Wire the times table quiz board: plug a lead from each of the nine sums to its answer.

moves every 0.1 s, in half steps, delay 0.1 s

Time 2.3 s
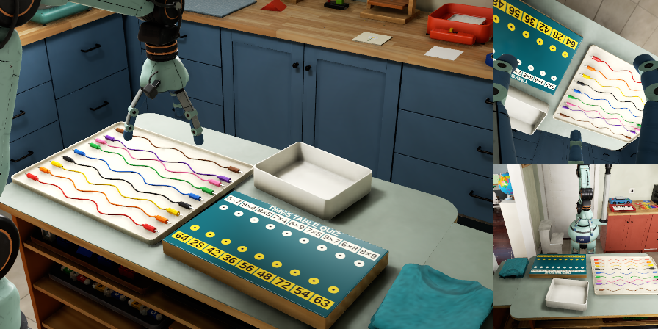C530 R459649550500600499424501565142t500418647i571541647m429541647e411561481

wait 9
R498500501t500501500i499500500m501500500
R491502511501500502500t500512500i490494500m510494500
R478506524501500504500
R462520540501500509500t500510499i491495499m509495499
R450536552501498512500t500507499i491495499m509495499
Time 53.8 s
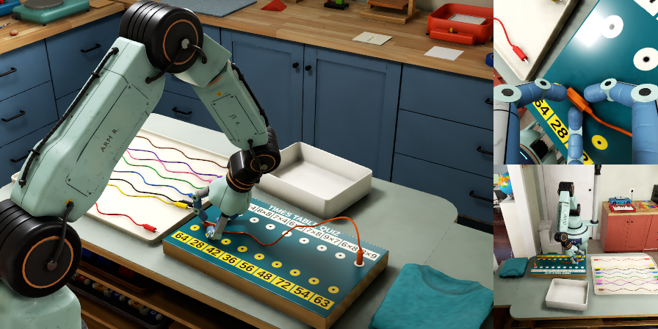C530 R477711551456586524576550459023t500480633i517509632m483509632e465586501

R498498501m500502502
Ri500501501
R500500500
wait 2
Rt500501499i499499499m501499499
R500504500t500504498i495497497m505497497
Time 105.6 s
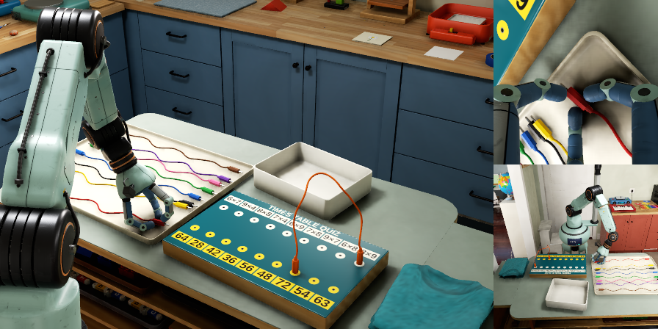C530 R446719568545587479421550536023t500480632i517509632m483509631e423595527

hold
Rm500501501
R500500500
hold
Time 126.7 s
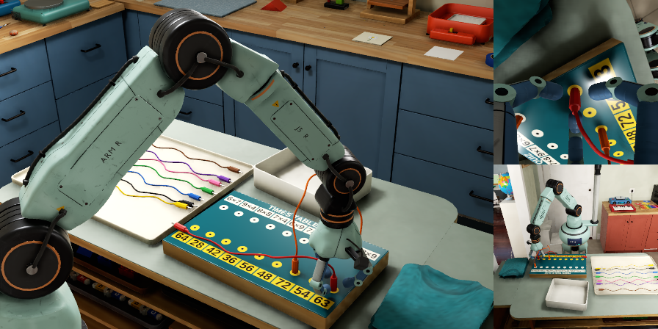C530 R537709496500600500401500514034t500475633i522513632m478512632e477584480

R499450498
R499432498
R500414500
R500402500
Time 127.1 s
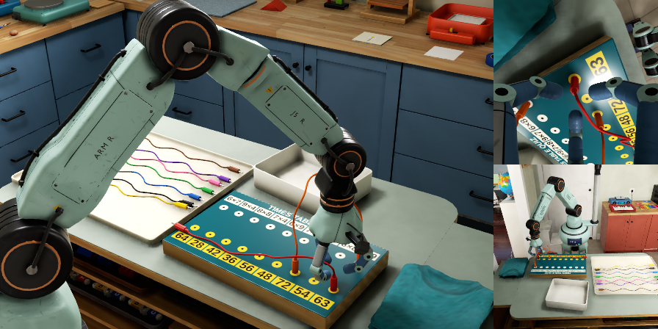C530 R537699496500600500401500514034t500475633i522513632m478512632e473579478

R500398500
R500396500
R500396500
R496402502501502502500t500505500i496498500m504498500
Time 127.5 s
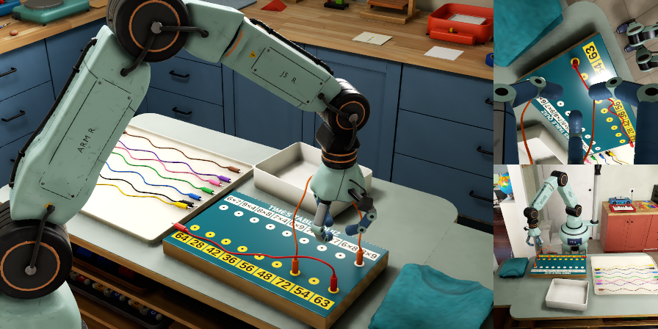C530 R537676496500600500401500514034t500475633i522513632m478512632e463571474

R489414508501514502500
R479426516502526504500t500501500i498499500m502499500
R464448526504544507500t500504498i495497497m506497497
R451472536503562510500t500499500i500499500m501500500
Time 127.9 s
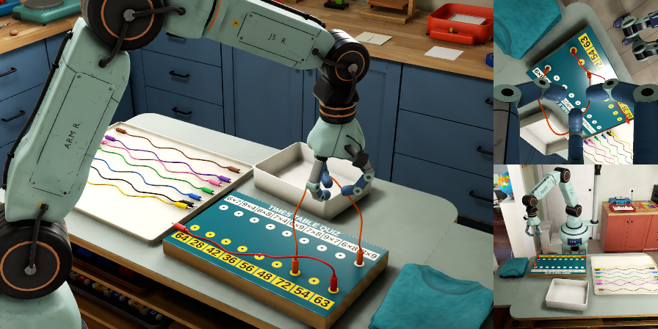C530 R534655499499600501404499528027t500479633i519511632m481511632e454565472

R440494544505578513500t500504498i494496497m507496497
R432510550504588516500t500499500i501501501m499500501
R429520550502592517500t500504498i496498498m504497498
R431524549501592518500t500499501i502501502m497502502
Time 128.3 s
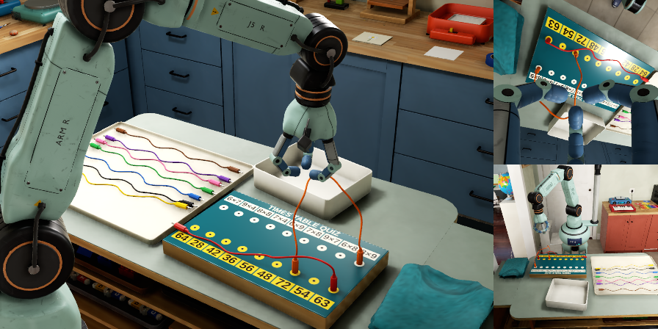C530 R522654508493600506432491572019t500481631i515509630m486508631e449563472

R433530548497592520500i502501502
R434536547496592522500t500498502m497502502
R436540546496592522500
R437542543494590523500
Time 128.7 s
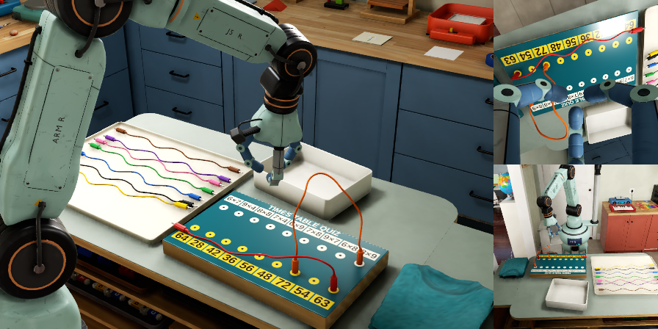C530 R504662520484598512505488599023t500480632i517510632m483510632e444562474

R439544542491588525500
R440546544490590528500
R438548545488590529500
R439546542487588530500
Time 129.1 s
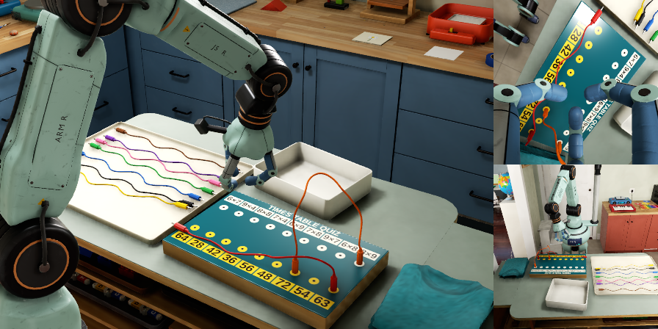C530 R492670529478596518562500579023t500480633i517510633m483510633e444563476

R439548542485588531500
R440548544483588532500
R438548545482586535500
R440548544482584535500
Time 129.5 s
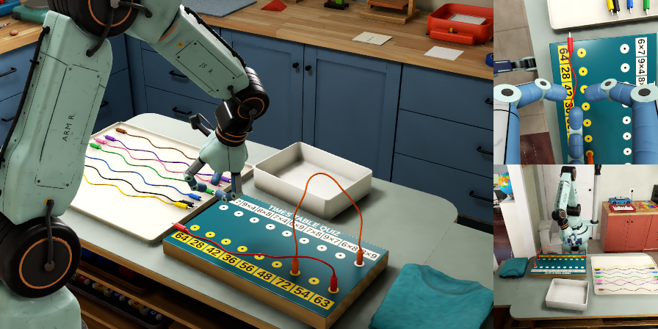C530 R478681538470592524594525523023t500480633i517510633m483510633e446565481

R442548540480580534500
R447548537480572531500
R457554530485558526500
R468558522488542520500
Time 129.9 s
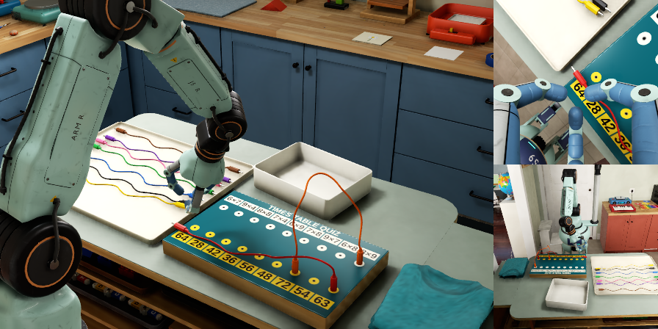C530 R465692548464588529581546463023t500480633i517510633m483510633e448569488

R483554511493524513500
R494548506498510505500
R499534503
R500522500
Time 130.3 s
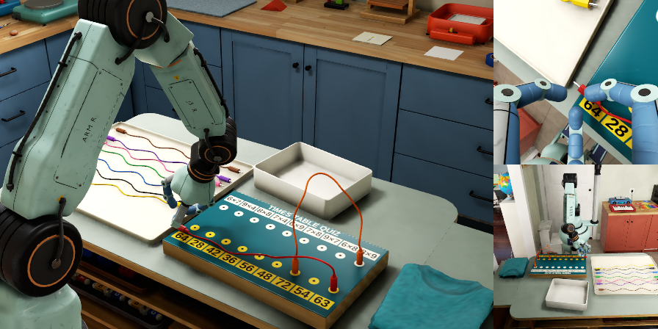C530 R460703551461586532566550444023t500480633i517510633m483510633e453575495

R500510500
hold
R500500500
hold
hold
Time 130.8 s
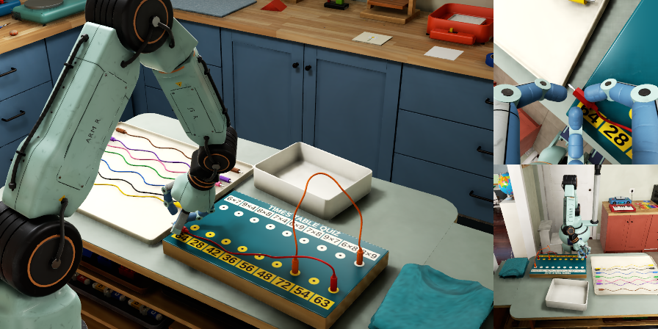C530 R460706551461586532566551445023t500480633i517510633m483510633e454577497

R503502496499502498500
R502504492499504498500
R501506493
R501508497
R500510500
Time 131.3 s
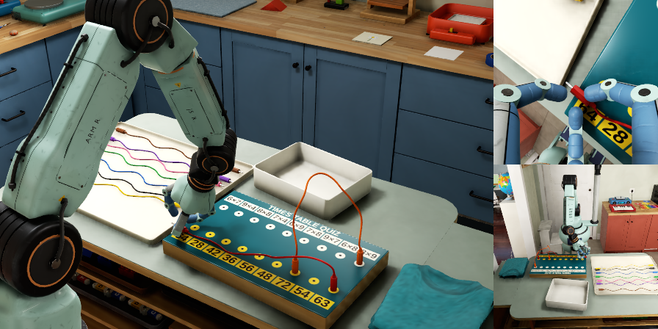C530 R460707550462587533565550443023t500480633i517510633m483510633e454576497

R500512500
R500510500
R500508500
R500506500
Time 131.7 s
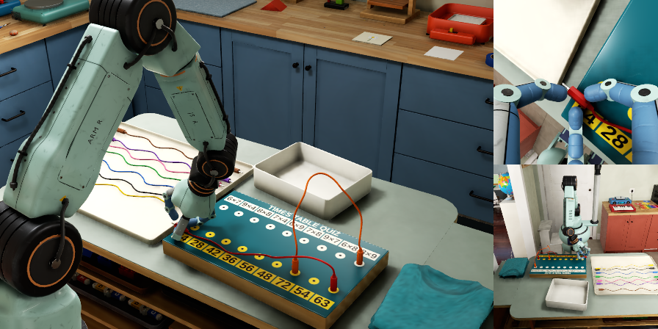C530 R460710550462587533565550443023t500480633i517510633m483510633e455578498

R500506500
R500506500
R500500500
hold
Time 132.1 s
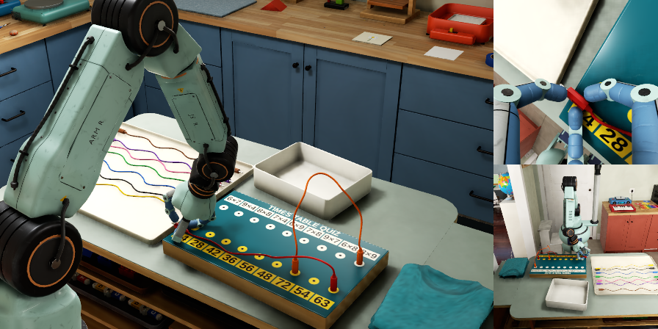C530 R460711550462587533565550443023t500480633i517509632m483509632e456579499

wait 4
Rt500502500i499500500m501500500
R500502500t500502499i498499499m502499499
Rt500503498i496498498m503498498
R500502500m503498498
Rt500502499
Rm502499500
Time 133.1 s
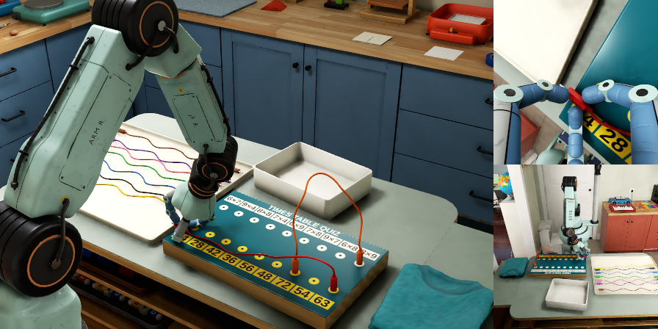C530 R460711550462587533565550443017t500483631i514508631m486508631e456579499

hold
Rt500501500i499499500
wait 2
Rt500501501
R500496500
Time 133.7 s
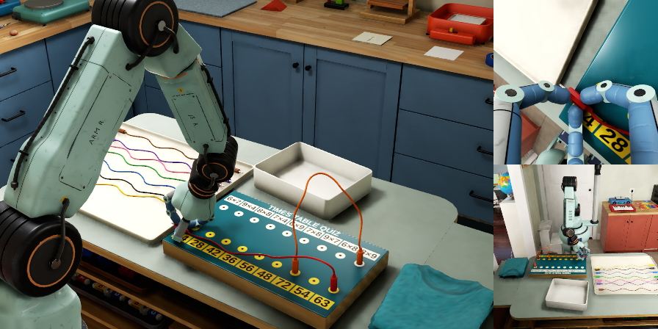C530 R460711550462587533565550443014t500484631i513507631m487507631e456579499

R500492500
R500488500t500501500i499500500m501499500
R500484500i498499500m502499500
R500482500t500501500
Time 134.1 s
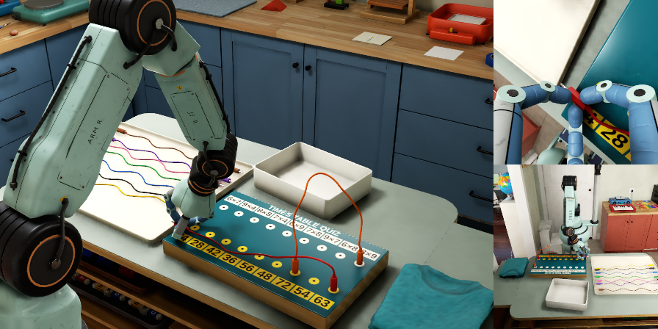C530 R460709550462587533566550443013t500485632i513507631m487507631e455578498

R500484500t500501499
Rt500502500i497499499m503499499
Rt500502500
Rt500501500
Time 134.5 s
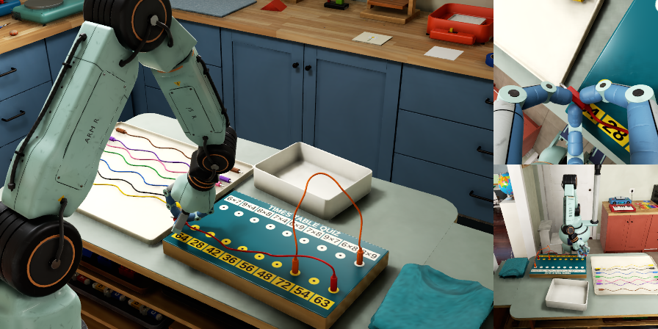C530 R460706550462587533566550443012t500487631i513507632m487507632e454576496

Rm503499498
Ri497499498
R502494499499500498500t500502499i495498497m505498497
R506484499497500495500i494498496m506498496
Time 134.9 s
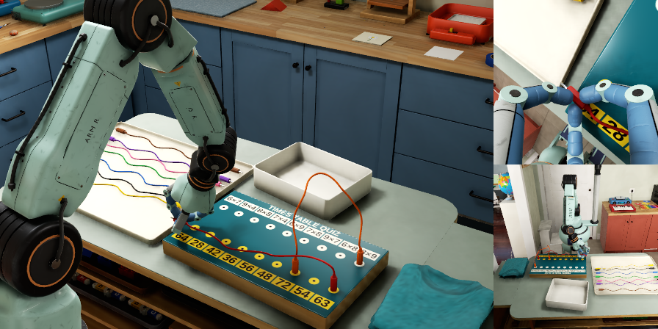C530 R460706550463587533566550443011t500488631i513506632m487506632e454576496

R519470497490500490500t500502499
R532454496483498482500
R550438496478498471500
R566428496471498463500
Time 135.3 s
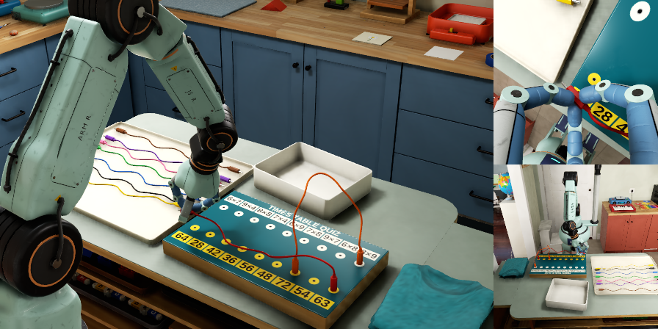C530 R466698549472593524571537440010t500489630i513506632m487506632e450572493

R582430497467498459500
R594442497466500457500
R603458497466500457500
R609474496464498458500
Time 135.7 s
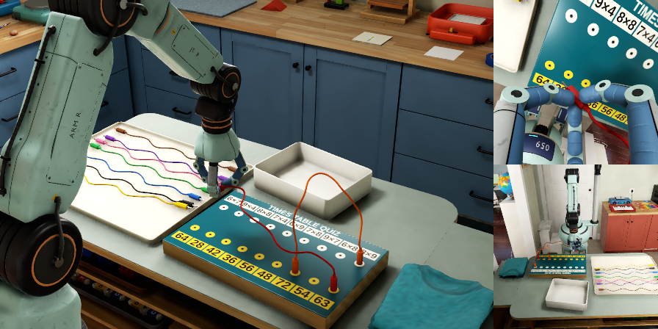C530 R485684547502600501577499436010t500490630i513506632m487506632e444568489

R614492496464498458500
R612508497464498458500
R608522494464498458500i493499496m507499496
R600534492465498460500
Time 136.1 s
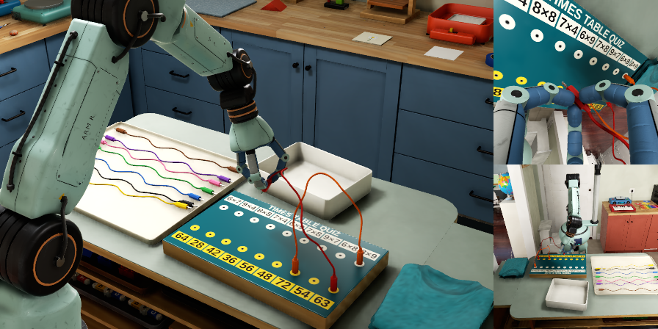C530 R511683546532592475571460442010t500490630i513506632m487506632e449575499

R585548486470498466500t500499500
R569560476479498473500
R549560464486498483500
R537556455490498490500
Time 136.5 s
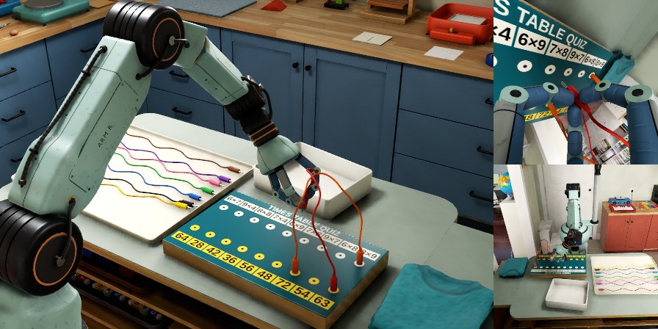C530 R529693541551576460559435453010t500489630i513506632m487506632e457588510

R527542454
R520530457
R514518467
R508508477t500500501
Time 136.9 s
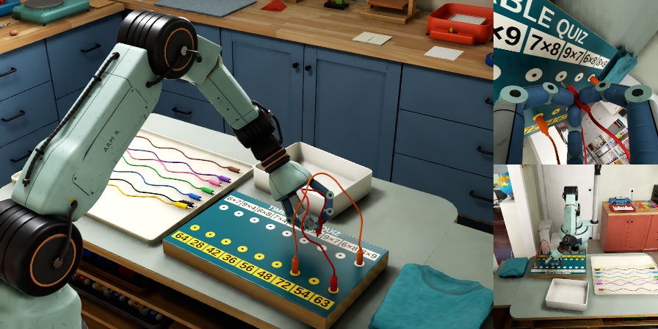C530 R535701532554573458558432455010t500489630i513506632m487506632e462593510

R504504486
hold
R500500500
hold
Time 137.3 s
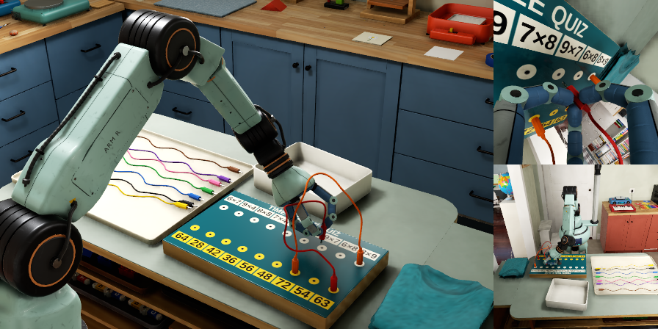C530 R536702530554573458558432455010t500488631i513506632m487506632e463592509

hold
R501502502m507500496
R502504504
R502508504
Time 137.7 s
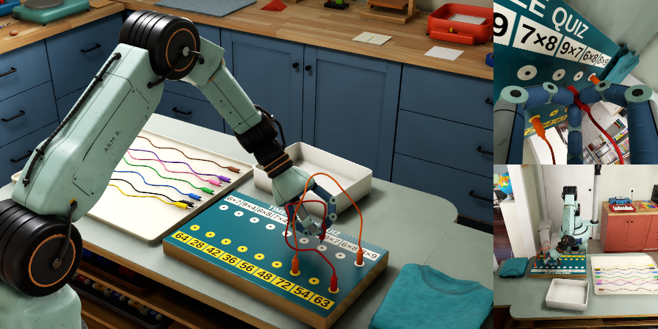C530 R536702530554573458558432455010t500488631i513506632m487506632e463592509

R502510504
R501508502
R500506500
R501504497
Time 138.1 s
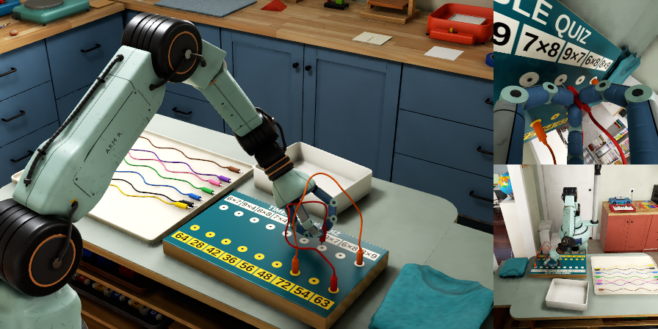C530 R536704530554573458558432455010t500488631i513506632m487506632e464594510

R501504497m507499496
R501504497
R500504500
R500504500
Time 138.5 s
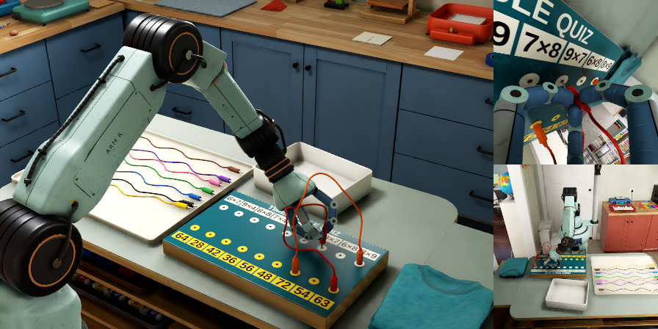C530 R536705530554573458558432455010t500488631i513506632m487506632e464594510

R500506500
R500506500
R500504500
R500504500
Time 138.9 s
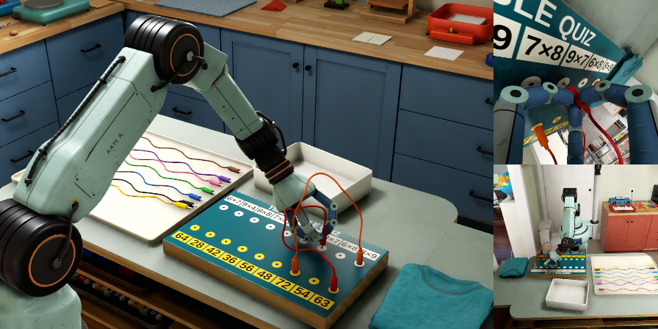C530 R536706530554573458558432455010t500488631i513506632m488507632e464595510

Ri493499496
hold
hold
R500500500507506505500
R500500500516510509500
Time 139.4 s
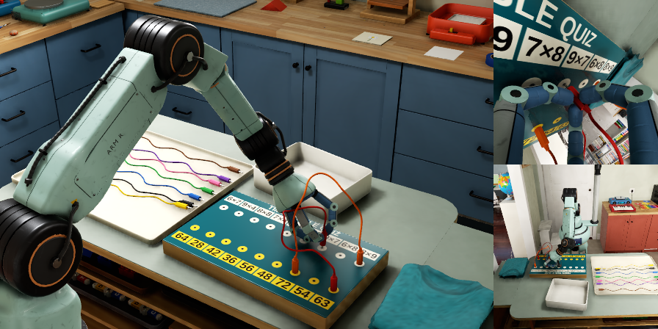C530 R536706530553574458558432454010t500488631i513506632m488507632e465595510

R502500499525514514500t500501499i495498497m505498497
R500500500533520519500
R500500500528520519500t500501499
hold
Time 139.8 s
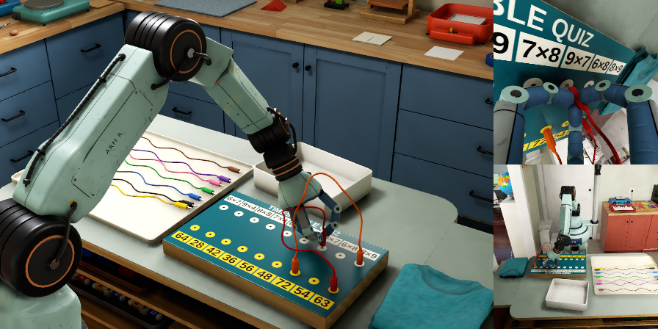C530 R536707530541585467558447438010t500489630i513506632m488506632e466592506

R501502502504502503500
hold
hold
R502500499511508508500
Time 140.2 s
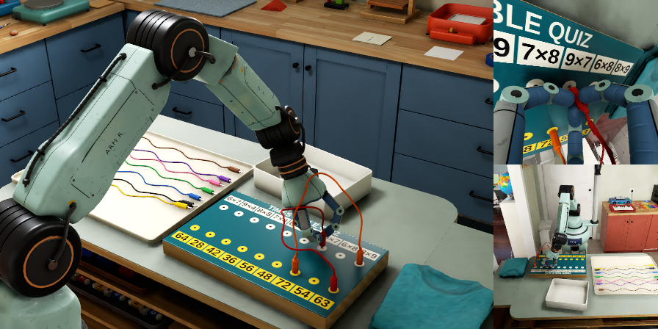C530 R536707530536588470557454432010t500489630i513505631m487506631e467591504

R503500501523516513500
R504502500528522519500
R503502501531526524500t500501500i493499497m506497497
R503502501531526529500
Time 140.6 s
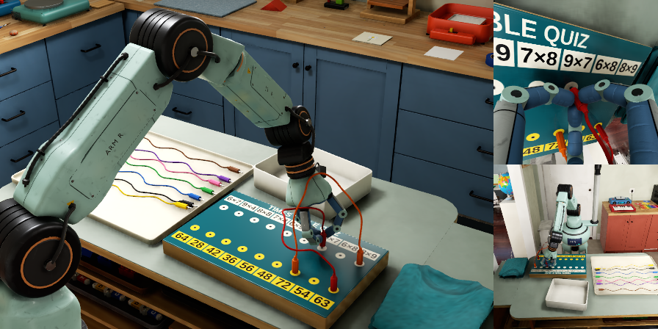C530 R536707530525595480553469421010t500490630i513505631m487506632e469590501

R503502501529526528500t500501500
R501504502521522523500t500497503i499502502m502501501
R501504502515514515500
R501502502507506510500t500497502i499503502m503501501
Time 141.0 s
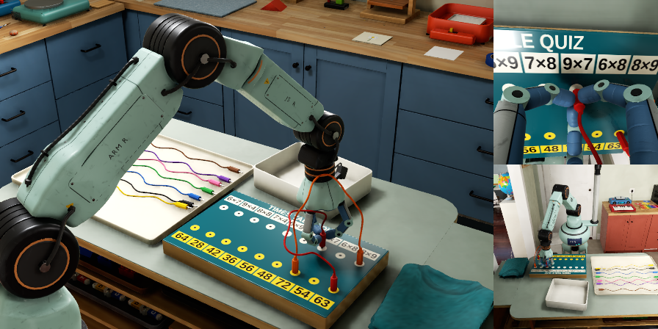C530 R536708531503600498539497408010t500489632i513505632m487506633e475591495

R500502500502502504500i498502500
hold
Rm504500499
R500502500i497501499
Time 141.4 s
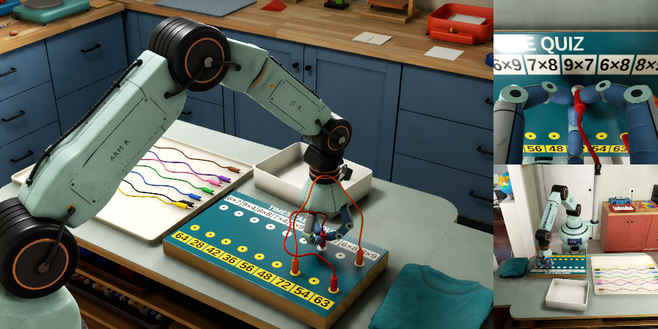C530 R536708531500600500537500407012t500487633i513507633m487507634e476591494

Rt500497500i500503499m501502498
hold
Ri501503499m500502498
hold
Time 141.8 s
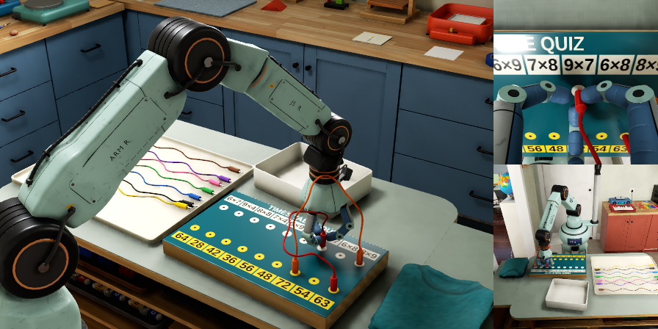C530 R536708531500600500537500407015t500485633i513509633m487508633e476591495

hold
R500502496i500499500
R501502493i500498500
R501502493m500499501
R502500495m499499501
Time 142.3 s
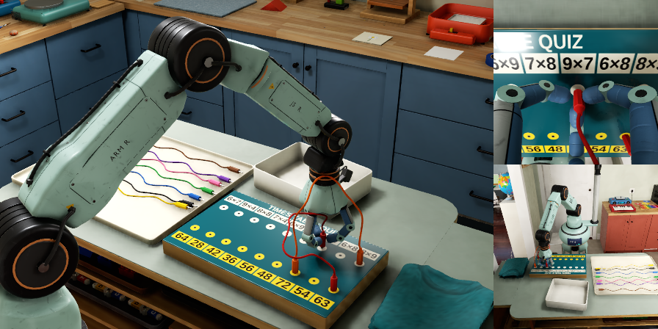C530 R536708530500600500537500407016t500484633i514509632m487509632e476591494

R501500497
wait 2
Rt500499500i501500500m499500500
hold
R500498500t500501500i500500501m500499500
R500480500t500501500i499500500
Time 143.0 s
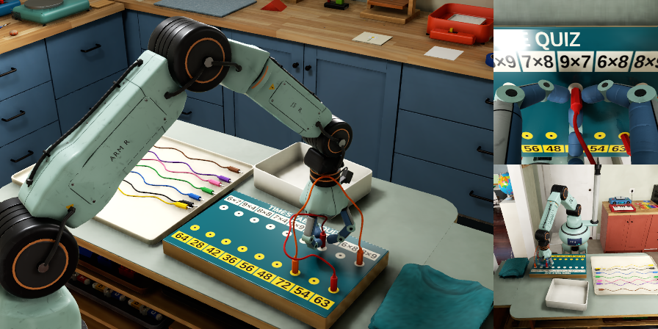C530 R536708530500600500537500407017t500483633i514508632m486508633e476591494

R501464502m501500500
R499472503
R498490501
R500498500
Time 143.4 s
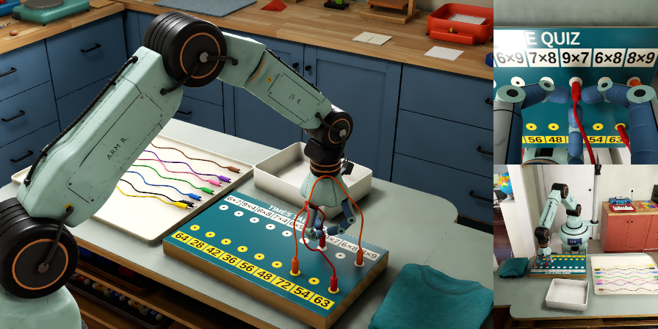C530 R536703530500600500537500407016t500484633i514508633m486508632e474589493

Rt500505500i496497500m504498500
hold
Rt500505500i496497500m504497500
Rt500505500i496497500m504497500
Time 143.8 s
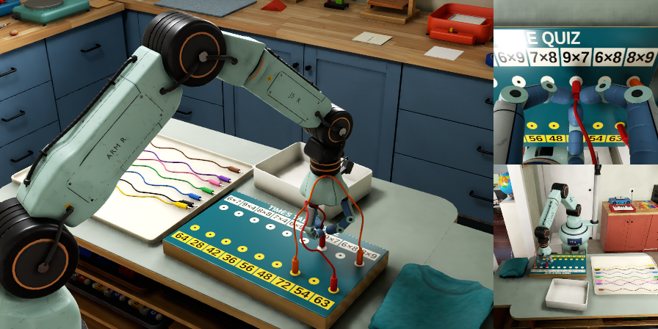C530 R536703530500600500537500407009t500488633i511506633m489507633e474589493

Rt500505500i496498500m504497500
Rt500505500i495498500m505498500
Rt500500499i500500499m505497499
Rt500504497i494497496m505497496
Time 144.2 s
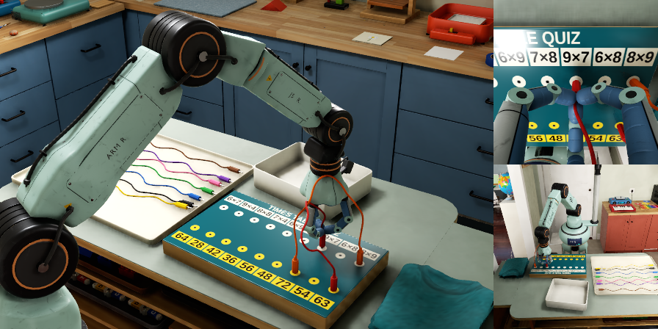C530 R536703530500600500537500407002t500492634i508505634m492505634e474588493

Rt500506496i493496495m506496495
hold
Rm506496495
R500502500t500506496i492495495m507496495
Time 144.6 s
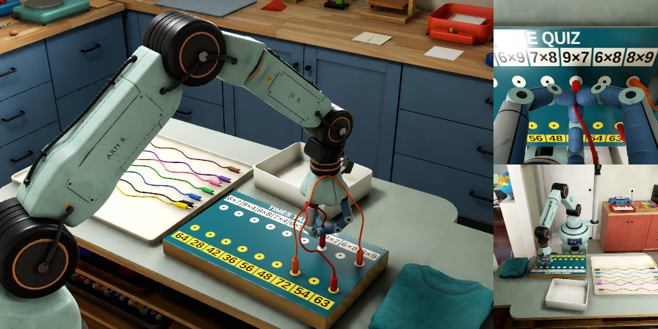C530 R536703530500600500537500407001t500492633i508505633m492505633e474588493

R500504500t500507496i492495494m508495494
R500508500i491494494m509495494
R500512500t500508495i490494493m509494493
R500516500i490493492m510494492
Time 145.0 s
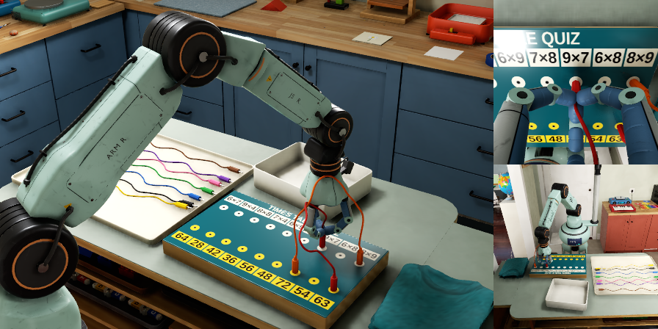C530 R536703530500600500537500407001t500493633i508505633m492505633e474589493

R500520500t500509494i489493492m511493492
R500522500i488493491m511493491
R499522498t500510494i488492491m512493491
R499528498t500510493i487492490m513492490
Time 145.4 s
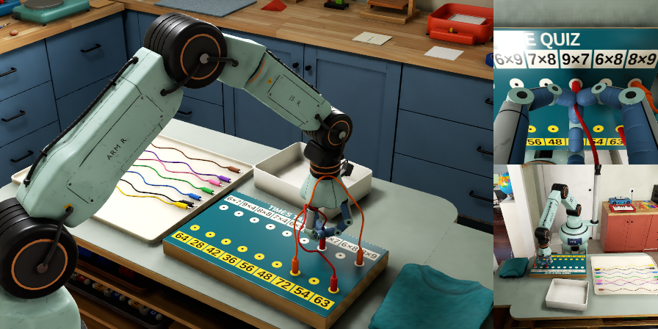C530 R536704530501600500537500407001t500493633i508505633m492505632e475589493

R500532500
Rt500511493i485491488m514491489
hold
Rt500512493i484490488m516490489
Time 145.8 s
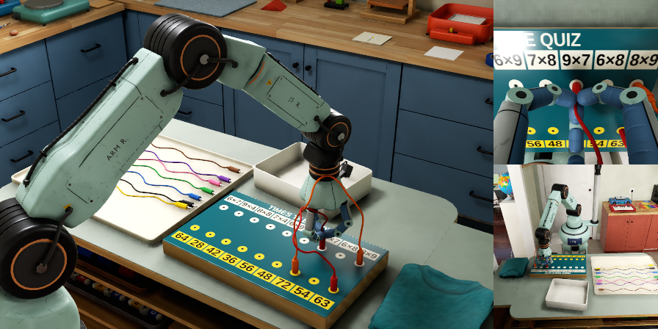C530 R536705530501600500537500407002t500492632i508506632m492506632e475590494

Rt500513492i483490487m516490487
hold
R499516498t500508494i488492490m512492490
R498506496t500499499i497498497m503498497
R496502497t500492500i505502500m495502500
R497502499t500491501i507504501m493504501
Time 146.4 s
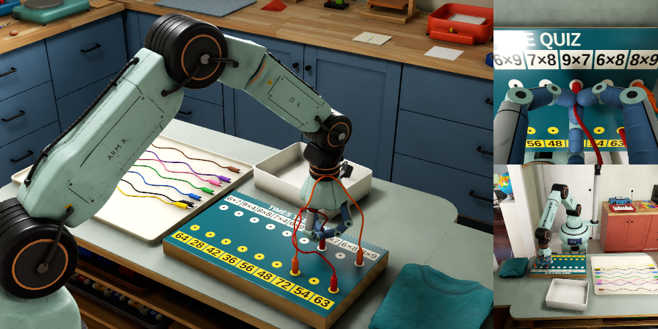C530 R536705530500600500537500407002t500492632i508505632m492505632e475590493

Rt500491501i507504501m492504501
Rt500497501i505503501m496502501
Ri501501500
hold
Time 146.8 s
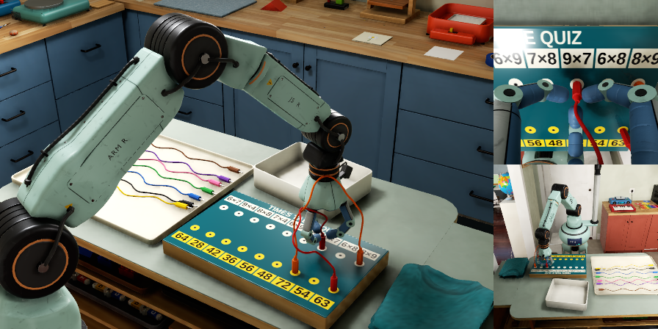C530 R535705530500600500537500407019t500482633i515509633m485509632e475590493

R500506500m501500500
R502514499
R501518497
R499516498
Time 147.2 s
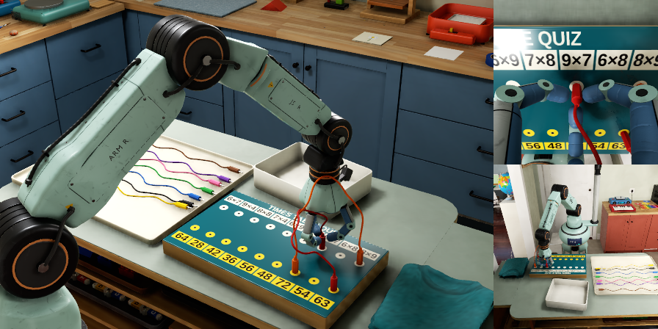C530 R535707530500600500537500407018t500483633i515509632m485509633e476590494

R500510500
hold
hold
Rt500505500i496498500m504498500
Rm504497500
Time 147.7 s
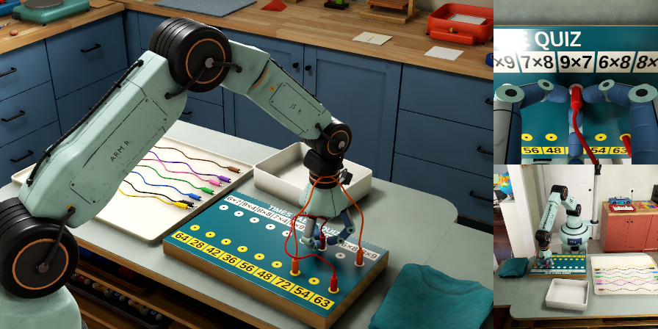C530 R535709530500600500537500407017t500484633i514509633m486508633e476591494

Rt500505500i496497500m504497500
Rt500500499i500499500m504497500
Rm504498500
Rt500504498i495497497m504498497
Rt500512492i485491488m513493488
